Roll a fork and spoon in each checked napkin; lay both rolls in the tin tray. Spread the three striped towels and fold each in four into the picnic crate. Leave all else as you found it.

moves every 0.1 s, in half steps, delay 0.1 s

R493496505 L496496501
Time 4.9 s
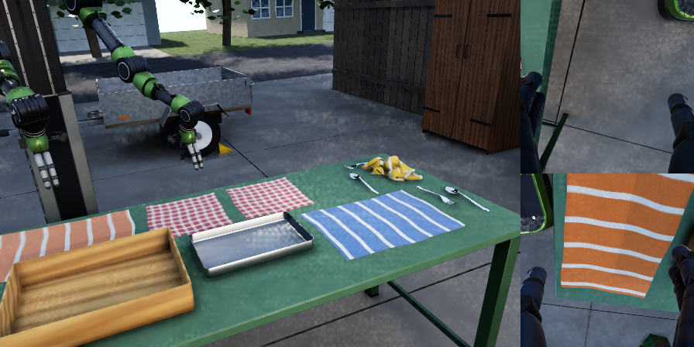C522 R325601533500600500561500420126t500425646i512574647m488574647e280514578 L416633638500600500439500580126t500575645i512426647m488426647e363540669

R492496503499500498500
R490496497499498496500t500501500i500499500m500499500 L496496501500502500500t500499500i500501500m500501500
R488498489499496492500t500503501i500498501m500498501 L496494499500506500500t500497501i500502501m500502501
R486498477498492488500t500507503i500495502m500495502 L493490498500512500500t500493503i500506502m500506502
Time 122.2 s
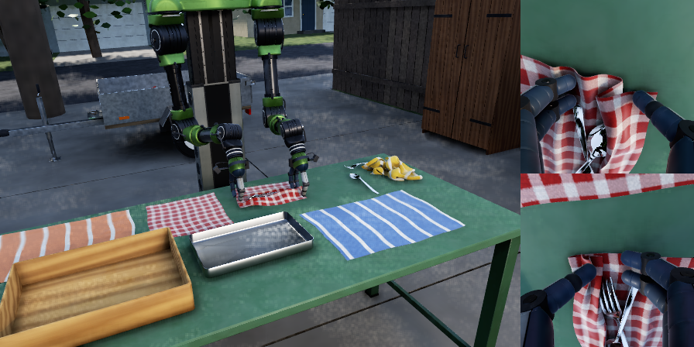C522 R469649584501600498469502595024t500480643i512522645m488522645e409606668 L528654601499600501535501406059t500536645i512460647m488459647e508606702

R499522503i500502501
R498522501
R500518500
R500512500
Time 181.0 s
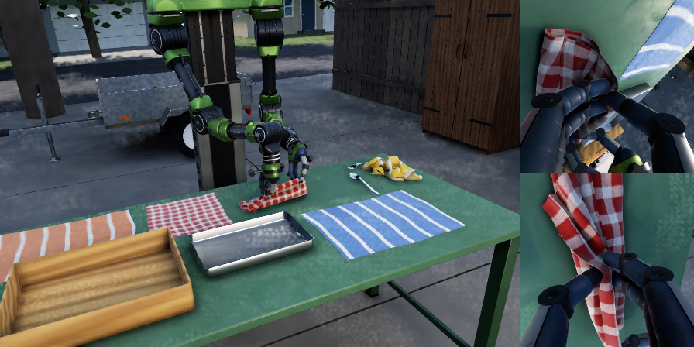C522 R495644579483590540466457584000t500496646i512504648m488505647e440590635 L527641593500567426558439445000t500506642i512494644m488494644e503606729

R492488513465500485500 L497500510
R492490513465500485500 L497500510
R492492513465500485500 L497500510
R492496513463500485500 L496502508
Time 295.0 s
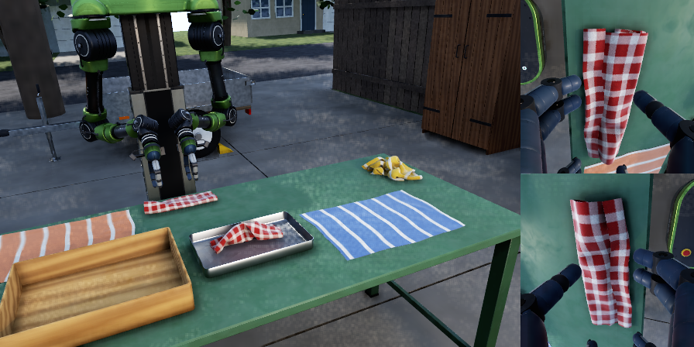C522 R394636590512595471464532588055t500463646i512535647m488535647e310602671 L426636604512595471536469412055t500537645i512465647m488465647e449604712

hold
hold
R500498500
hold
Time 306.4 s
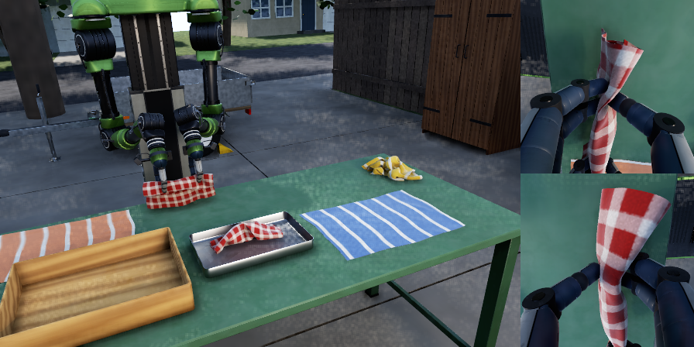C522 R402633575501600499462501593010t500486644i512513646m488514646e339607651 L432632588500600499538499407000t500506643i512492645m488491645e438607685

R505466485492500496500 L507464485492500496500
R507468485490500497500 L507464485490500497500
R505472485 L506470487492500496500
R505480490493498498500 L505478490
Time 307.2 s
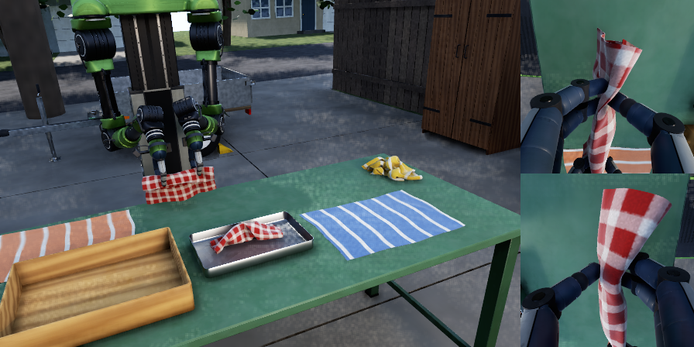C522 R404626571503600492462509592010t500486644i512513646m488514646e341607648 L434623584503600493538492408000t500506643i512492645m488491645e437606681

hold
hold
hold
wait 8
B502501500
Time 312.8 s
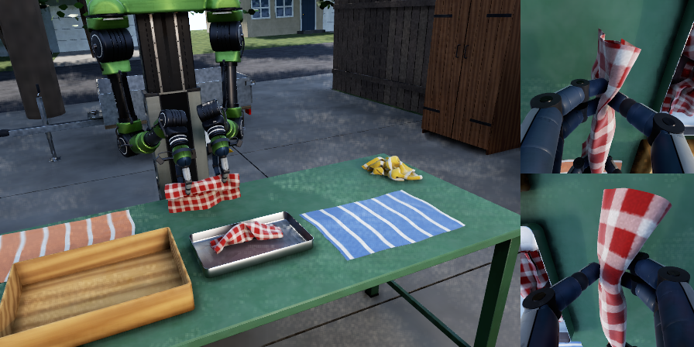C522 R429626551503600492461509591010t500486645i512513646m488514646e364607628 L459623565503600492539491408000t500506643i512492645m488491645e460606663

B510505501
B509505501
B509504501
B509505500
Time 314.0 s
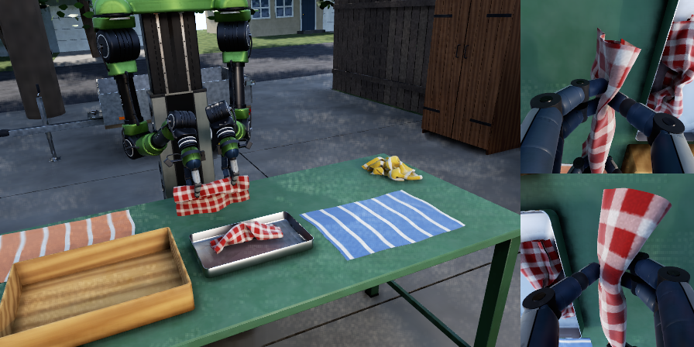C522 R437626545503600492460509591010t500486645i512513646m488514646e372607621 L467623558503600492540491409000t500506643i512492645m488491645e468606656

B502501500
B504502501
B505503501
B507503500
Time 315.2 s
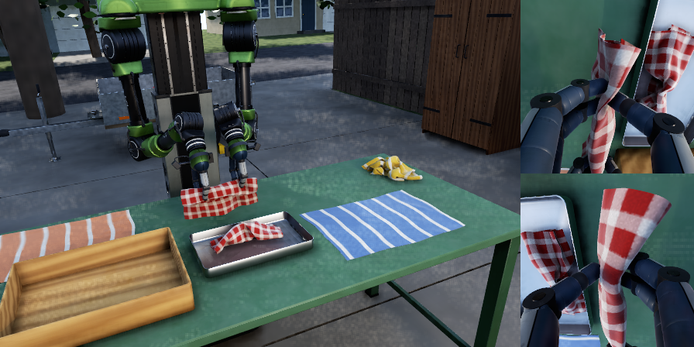C522 R445626539503600492460509591010t500486645i512513646m488514646e379607615 L474623553503600492540491409000t500506643i512492645m488491645e475606651

B507504500
B506503501
B505502501
B503502500
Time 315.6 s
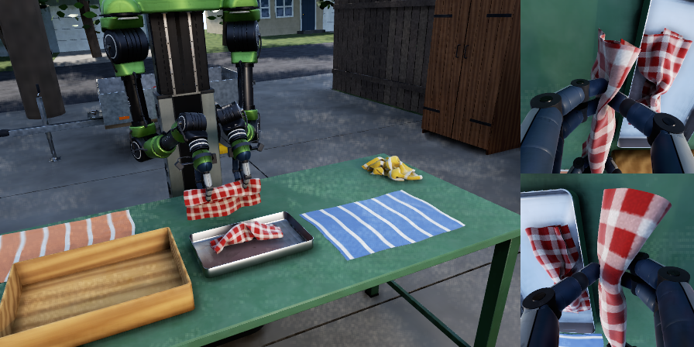C522 R447626537503600492460509591010t500486645i512513646m488514646e382607613 L477623551503600492540491409000t500506643i512492645m488491645e478606649

hold
hold
hold
hold
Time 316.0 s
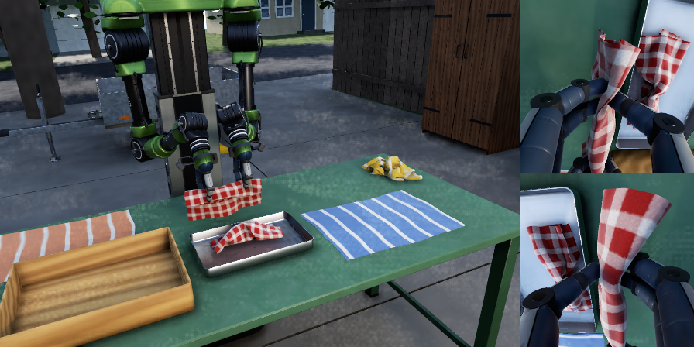C522 R448626537503600492460509591010t500486645i512513646m488514646e382607613 L478623551503600492540491409000t500506643i512492645m488491645e478606648

hold
hold
hold
hold
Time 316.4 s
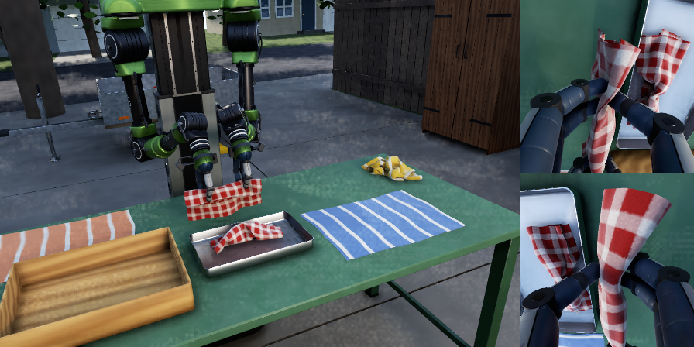C522 R448626537503600492460509591010t500486645i512513646m488514646e382607613 L478623550503600492540491409000t500506643i512492645m488491645e478606648

hold
R502498499 L502498499
R504496494 L506498494
R511494483 L511496483
R517492475500502500500 L518494472500502500500
R525490462 L526490459
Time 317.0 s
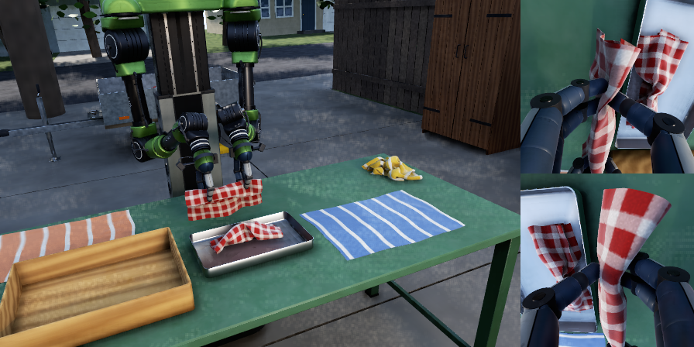C522 R448625536503600492460509591010t500486645i512513646m488514646e383607612 L478623549503600492540491409000t500506643i512492645m488491645e478606647

R530488453500504500500 L533490450499502498500
R536488445 L537490442497502499500
R536488441497502499500 L538492438
R536490439497502499500 L539492437497502499500
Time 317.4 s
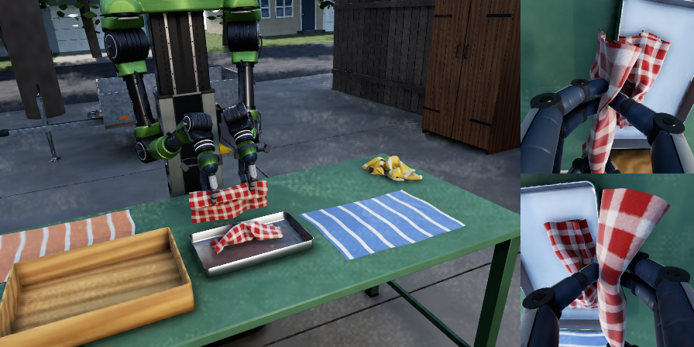C522 R453624529503600492461508592010t500486645i512513646m488514646e389605605 L483622541503600492539491408000t500506643i512492645m488492645e479605640

R534492439 L537492436497502499500
R534494439497502499500 L537494436
R535496437 L536498434497502499500
R534498435495500498500 L536500432495500498500
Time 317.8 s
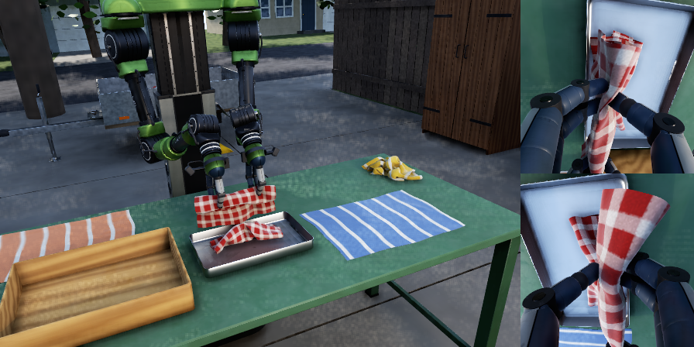C522 R459623518503600491462509592010t500486645i512513646m488514646e396603597 L489621531504600491538490408000t500506643i512492645m488492645e480603631

R535498430 L537500432
R535500430492500496500 L537500432492500496500
R536500428492500496500 L537502430492500496500
R535504430492500496500 L535504430492500496500
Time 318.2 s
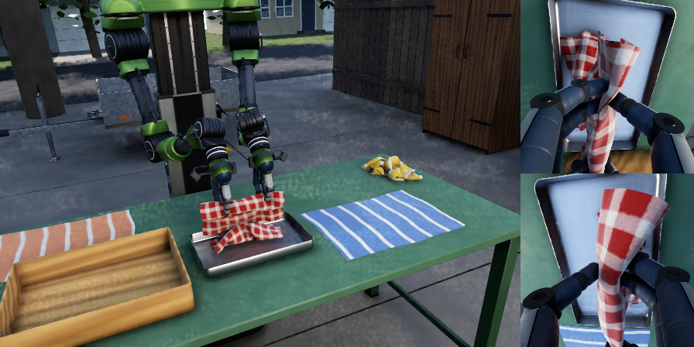C522 R465623507504599489463512592010t500486645i512513646m488514646e402599590 L495621519505599489538488408000t500506643i512492645m488491645e482599622

R531504432492500496500 L534506433493500498500
R529506437 L531506438493500498500
R526510440495500498500 L528508441
R524518447 L524516447
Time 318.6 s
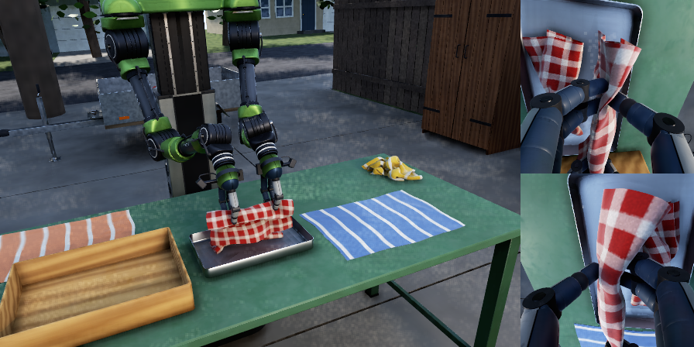C522 R471624495506599486463515592010t500486645i512513646m488514646e407595583 L501623507506599486537485409000t500506643i512492645m488491645e484595614

R520526455 L520526455497500499500
R515534465 L515536465
R510536473 L512538473
R507532483 L507532483
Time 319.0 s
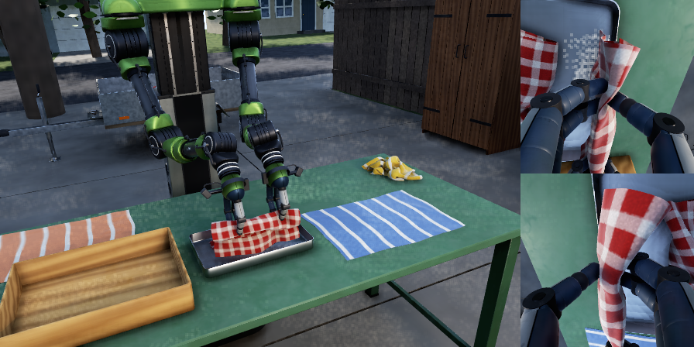C522 R475628486506599485463516591010t500486645i512513646m488514646e411591577 L505627499506599485537483409000t500506643i512492645m488492645e485592608

R503522490 L505522490
hold
L500504500
hold
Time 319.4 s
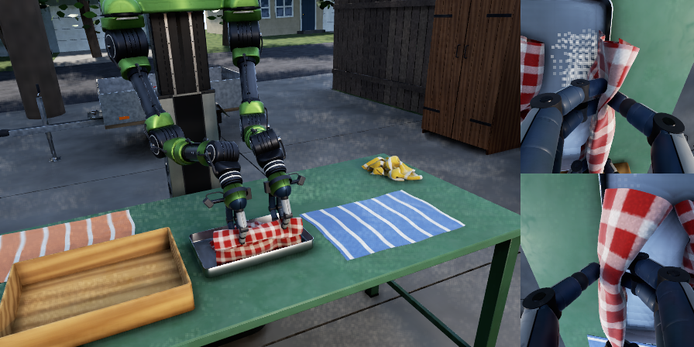C522 R476633484506599485463517591010t500486645i512513646m488514646e411590576 L506631496506599484537483409000t500506643i512492645m488492645e486591606

hold
R498498501
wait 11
R499494503 L501496502
R499490503497500499500 L501492502
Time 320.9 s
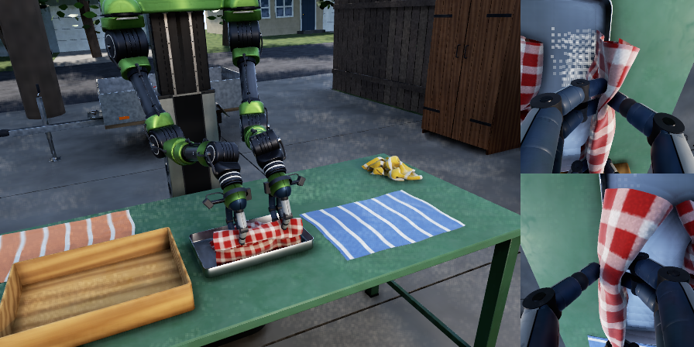C522 R476633484506599484463517591010t500486645i512513646m488514646e411590576 L506632496507599484537483409000t500506643i512492645m488492645e486591606

R500482500496500499500 L502484499497500499500
R501478496493500498500 L502480495493500498500
R505476490490498497500 L503480490490500495500
R507480483488498496500 L507482485487500494500
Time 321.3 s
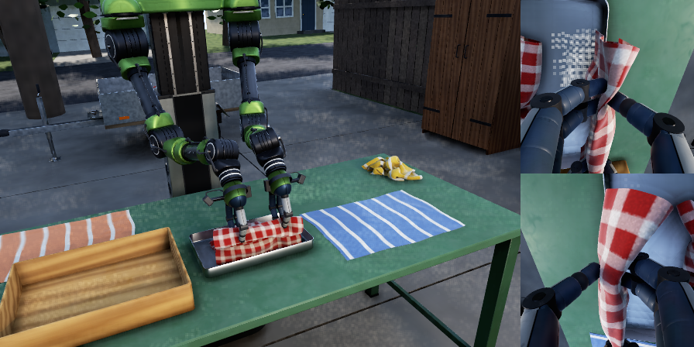C522 R476631483507598482463519591010t500486645i512513646m488514646e411590576 L506630495507598482537481409000t500506643i512492645m488491645e486591606

R513488470485500493500 L513490470485500493500
R516494456480500490500 L517496458480500492500
R520502448480500490500 L521504450478500491500
R519508451478500491500 L519508453478500491500
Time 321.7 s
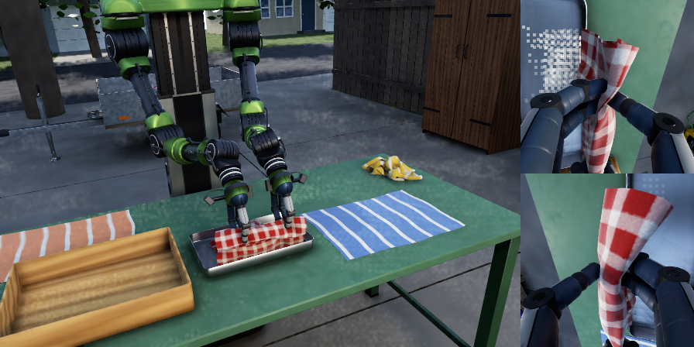C522 R478629477511596473464529589010t500486645i512513646m488514646e412590575 L509628490511596473536471411000t500506643i512492645m488492645e486590606

R513518466483500493500 L513518466483500493500
R507530483485500495500 L508528480485500495500
R502538495 L502538495
R499542503 L499542503
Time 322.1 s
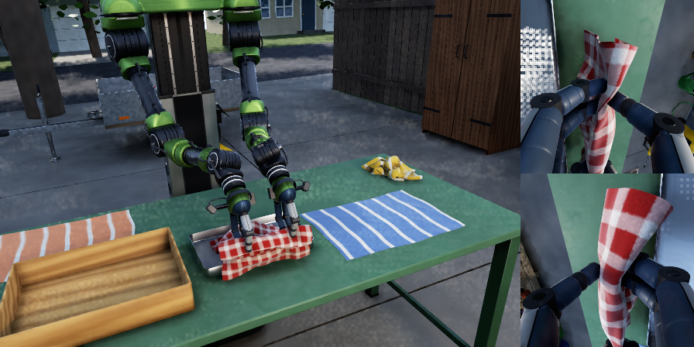C522 R481632471514592464465538586010t500486645i512513646m488514646e413589574 L511632483515592464535462415000t500506643i512492645m488492645e486589604

R493534517500500500500 L493536517500500500500
R486526532505500502500 L488526532505500502500
R479516550512500504500 L480518552512500504500
R475510562517500507500 L475512562517500507500
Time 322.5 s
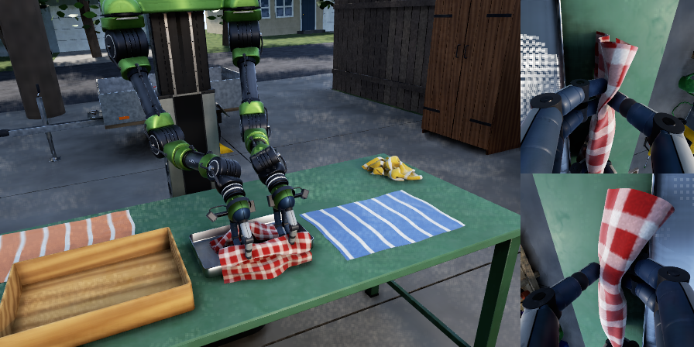C522 R480638474514593465465538586010t500486645i512513646m488514646e411590576 L510638486514593465535462414000t500506643i512492645m488492645e486591607

R473508562520498508500 L475508562520500508500
R478508557520498508500 L478508557520500508500
R481506547520500508500 L481506547520500508500
R483506542520500508500 L483506542520500508500
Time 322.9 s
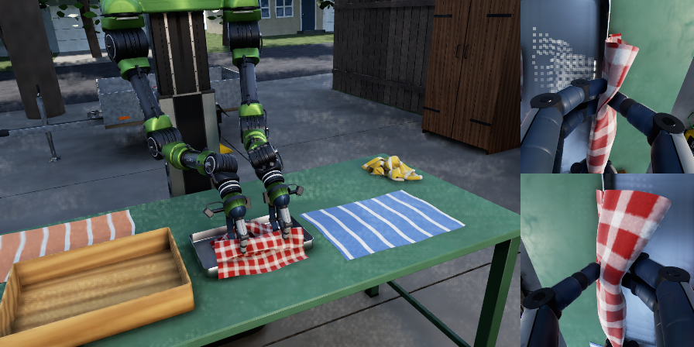C522 R476640484510596475463527589010t500486645i512513646m488513646e409594580 L506640496511596475536473411000t500506643i512492645m488492645e485594612

R484506538520500508500 L485504537520500508500
R485506535520500508500 L485506537520500508500
R486506532520500508500 L488508532520500508500
R488508527518500509500 L489510529520500508500
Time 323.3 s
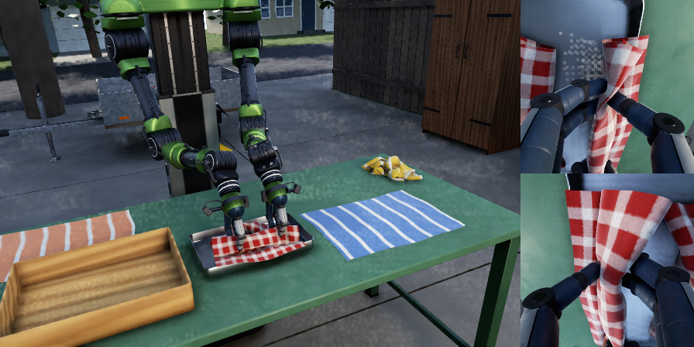C522 R473642490506599486463515592010t500486645i512513646m488513646e408594581 L503641502506599485537484409000t500506643i512492645m488492645e484595613

R490510525518498509500 L492512524518500509500
R491514522518500509500 L493512522518500509500
R492514520517500507500 L493514517517500507500
R493512515517500505500 L495512515517500505500
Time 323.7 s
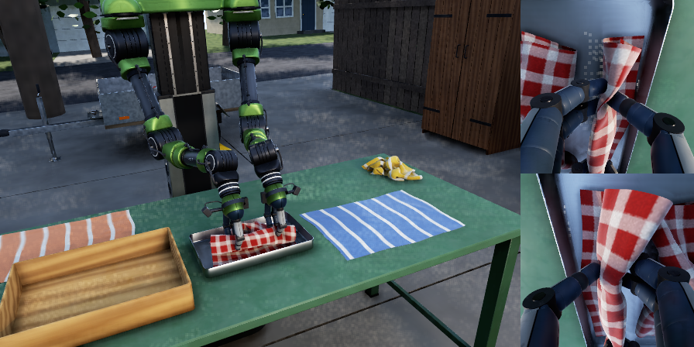C522 R472644494501600496462504592010t500486645i512513646m488513646e409593580 L502643506502600496538496408000t500506643i512492645m488492645e485594611

R495510510512500504500 L495512510512500504500
R496506506510500503500 L496506508508500504500
hold
hold
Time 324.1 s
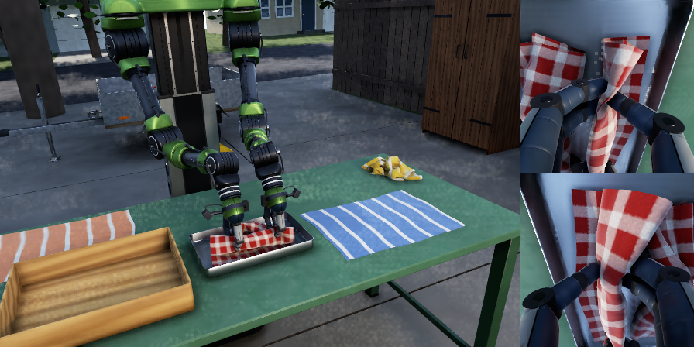C522 R471646496499600503462497593010t500486645i512513646m488513646e410592578 L501645508499600503538503407000t500506643i512492645m488492645e485592609

hold
R499498503
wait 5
R497498503
hold
hold
hold
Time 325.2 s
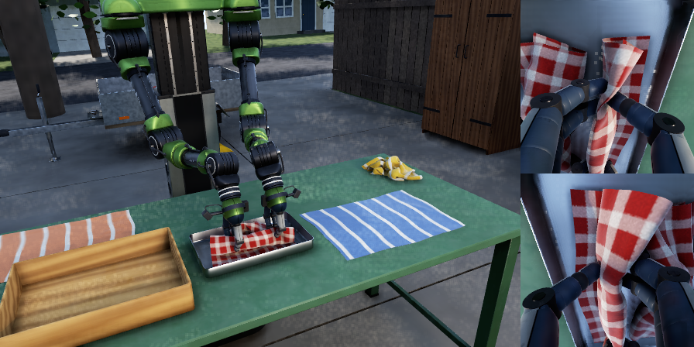C522 R471646496499600504462496593010t500486645i512513646m488513646e410592578 L501645508499600503538503407000t500506643i512492645m488492645e485592609

hold
R500504500503500501500 L501504502503500501500
R500508500505500502500 L500510500505500502500
R500512500508500504500 L502514499508500504500
R500514500508500504500 L502516499510500503500
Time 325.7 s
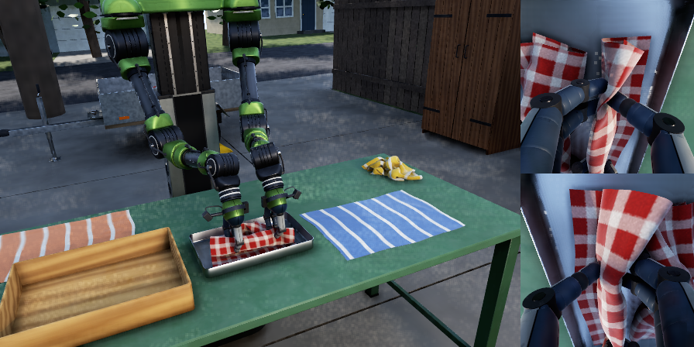C522 R471647496498600505463494593010t500486645i512513646m488513646e411591577 L501646508498600505538505408000t500506643i512492645m488492645e485592608

R498516501508500504500 L502514499510500503500
R498516501508500504500 L500514500508500504500
R498514501508498504500 L500516500508500504500
R500512500507498502500 L500514500508500504500
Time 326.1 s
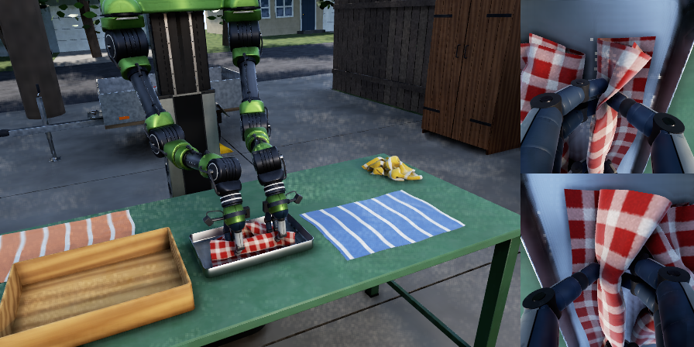C522 R471650496496599510463489592009t500486645i512512646m488512646e412589575 L501649508496599510537511408000t500506643i512492645m488492645e486589605

R500510500 L500512500
R500504500503500501500
hold
hold
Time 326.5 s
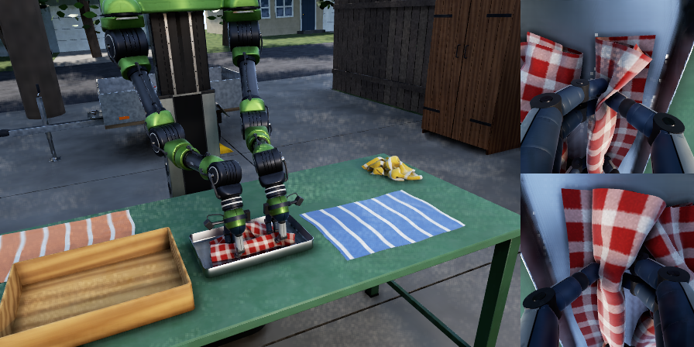C522 R471652496495599513463486592009t500486645i512513646m488512646e413588573 L501650507495599513537514408000t500505642i512492645m488491645e487587602

hold
hold
hold
R501498502
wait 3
Lm500505499
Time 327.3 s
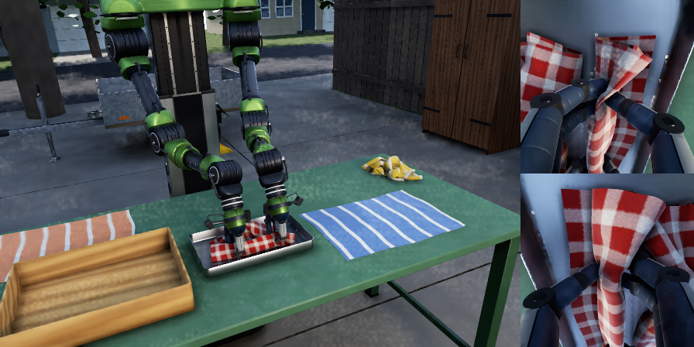C522 R471652496494599513463486592009t500486645i512512646m488512646e413587572 L501650507495599513537514408000t500505642i512492645m488491645e487587602

hold
Ri500493498m500495498
Rt500508497i500494498 L499504504t500498500i500504499m500504499
R499496503497500499500 L499504504497500499500t500504502i500501500m500501500
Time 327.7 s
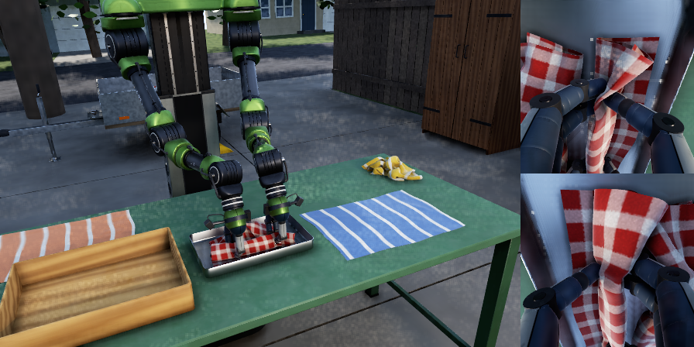C522 R471652496494599513463486592009t500486645i512512646m488512646e414587572 L501650507495599513537514408000t500504642i512492645m488491645e487587602

R499496503495500498500t500506498i500496499m500497499 L498504505495500498500t500511503i500493501m500494501
R499496504t500502499i500499499m500501500 L498502507t500509504i500496501m500497501
R499494504495500498500t500492500i500508500m500510501 L498502507495500498500t500517504i500490501m500490501
R498496505495500498500t500496501i500503500m500504501 L498502507495500498500t500513503i500497500m500497500
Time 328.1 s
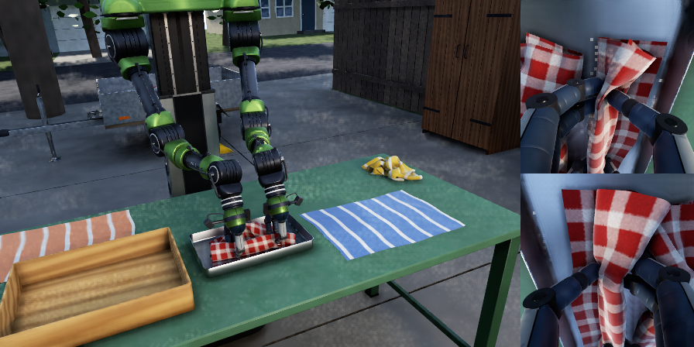C522 R471651496495599511463488592011t500485645i512514646m488513646e413588574 L501650508496599511537512408005t500510644i512487647m488487646e487589604

R498496505t500489501i500511501m500511501 Lt500518502i500493500m500493500
Rt500490500i500508500 Lt500514501
Rt500491500i500508500
Rt500498500i500502500m500502500 Lt500506500
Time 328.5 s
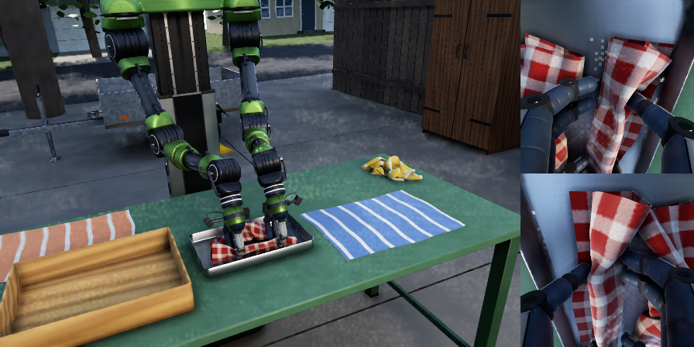C522 R471651496496600509463491592033t500474646i512524647m488523647e412590575 L501650508496600509537509408030t500527646i512480647m488480646e486590606

R498498501497500499500i500501500m500501500 L499498503497500499500t500503500m500499500
R500494500t500501500i500501500m500502500 L500496500t500504500i500501500
R501486496492500496500 L501490497493500498500t500496499i500503499m500503499
R504476492490500495500m500502500 L502480493490500495500t500491498i500506498m500505499
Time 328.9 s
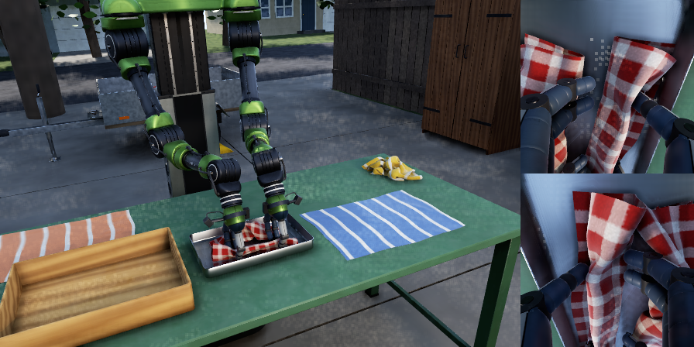C522 R471651496497600508463492592036t500473646i512526647m488525647e411590576 L501650508497600508537508408034t500531646i512480647m488479646e486590606

R504470488485500495500t500499500i500502500m500502500 L503472490487500494500t500489497i500506498m500506498
R506464487485500495500 L502466489485500493500t500499501i500493501m500494501
R505460485485500495500t500498500i500502500m500502500 L505462490485500495500
R505456485487500494500 L505458490485500495500t500503501i500493501m500493501
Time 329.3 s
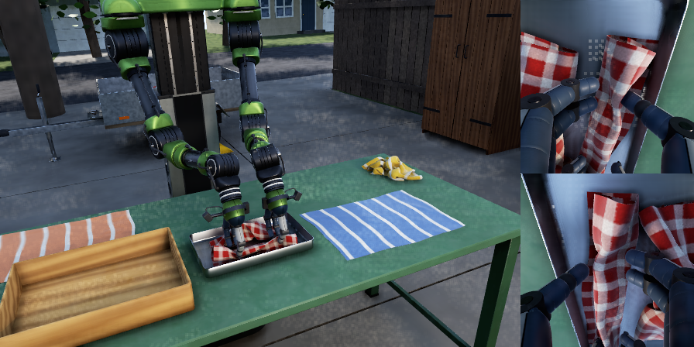C522 R472646494500600500462500593039t500472646i512527647m488527647e410591577 L502646506500600500538500407025t500523645i512481646m488481646e486592608

R505456490488500496500t500498500i500502500m500502500 L504456492488500496500t500503500i500495500m500495500
R502456495492500496500i500501500 L502456495t500501500i500498500m500498500
R499458503t500498500i500502500m500502500 L499458503t500504500i500495500m500495500
R494460513i500501500 L496460512t500502500i500498500m500498500
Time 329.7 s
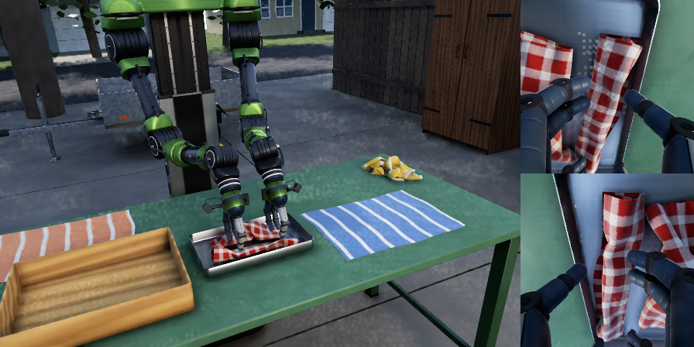C522 R473639492502600494462506592042t500470646i512529647m488529647e410592578 L503639504502600494538494408035t500526645i512475646m488475646e485593610

R489462523t500497500i500503500m500502500 L489462523t500505500i500495500m500495500
R487464534t500499500i500501500 L486464532t500502500i500498500m500498500
R483466542t500497500i500503500m500503500 L482466540t500505500i500495500m500495500
R482472546t500498500 L484470544
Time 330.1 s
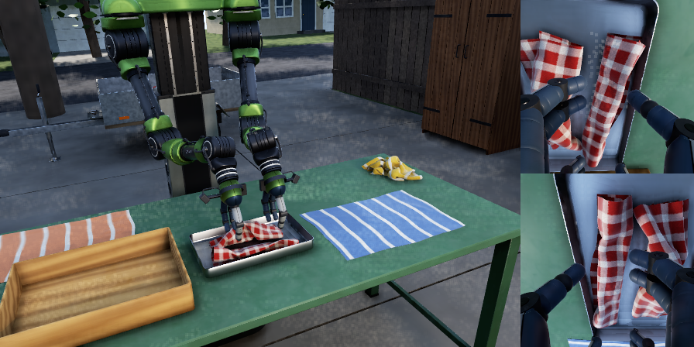C522 R471633495503600494463507592046t500468646i512531647m488531647e409594580 L501633508502600494537493408043t500530645i512471647m488471646e485594612

R485480537 L487480534
R491488522 L493490522
hold
L499498503
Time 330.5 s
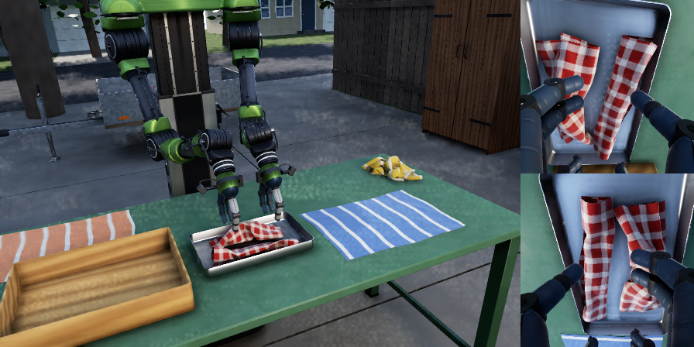C522 R469630501503600494463507592050t500466646i512533647m488533647e406596584 L499630513502600494538493408049t500534645i512467647m488467646e484596616

hold
hold
hold
hold
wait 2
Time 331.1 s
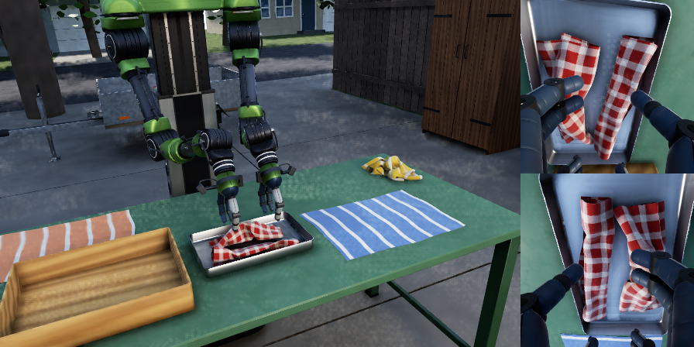C522 R469630501503600494462506592050t500466646i512533647m488533647e406596584 L499630513502600494538494408049t500534645i512467647m488467646e484596616

hold
R499498503
Rm500499500 L499498504
R500498506 L504494511497498499500
R504500511t500502500i500499500 L511488524495496498500
R509502520503500501500t500505499i500496499m500496499 L522480543493494498500t500496500i500503500m500503500
R516504528503500503500t500501500i500499500m500499500 L529472560492492496500i500504500m500504500
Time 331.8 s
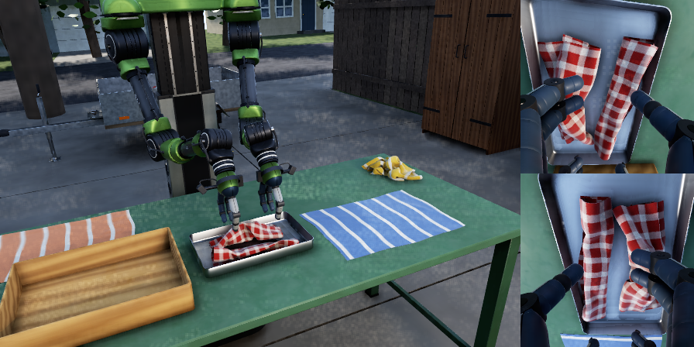C522 R469630501503600494462506592049t500466646i512533647m488532647e406596584 L500629514503600493538493408049t500534645i512467647m488467646e484597618

R518506534505500502500t500501500i500499500m500499500 L532470572493490498500i500503500m500503500
R521508535508500504500i500499500 L528470575493490498500t500499500i500501500m500501500
R519510536508500504500i500499500m500499500 L520474576495492498500t500498500i500502500m500502500
R518512534510500503500 L514478576496492499500t500499500i500501500m500501500
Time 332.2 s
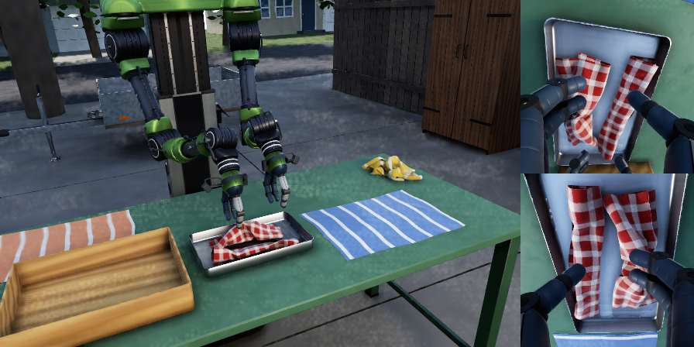C522 R472631506501600497462503593045t500468645i512531646m488531647e407596586 L505625524504599489543488410043t500530645i512470647m488470647e484601627

R518514538510500503500 L506482578498492501500t500497500i500503500m500502500
R518516538512500504500 L499484581500492500500t500500501i500501500m500501500
R517518541515500505500 L493486583500492500500t500501500
R516522539515500505500 L490488580500494500500t500501500
